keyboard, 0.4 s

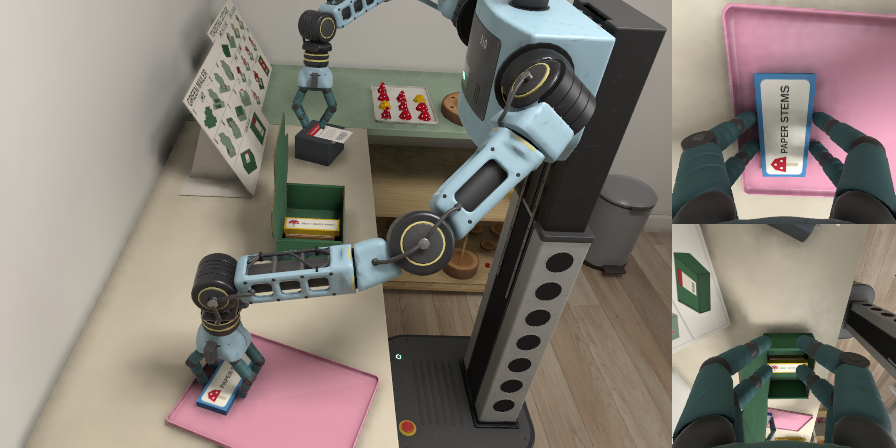R -25 594 1216, 0 98 -18, 100 0 -2, 25, tips 19 -21 131, 19 21 131, -19 21 131, -19 -21 131. L -149 778 588, 0 100 0, 95 0 -31, 58, tips 19 37 131, 19 -37 131, -19 -37 131, -19 37 131. Base. Camera 1558, 3 60 80, 100 -5 0

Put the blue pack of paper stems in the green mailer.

R> x1 L> d1 w1 x23 thumb 0 -12 -1 index 0 17 -2 middle 0 17 -2 ring 0 -17 -2
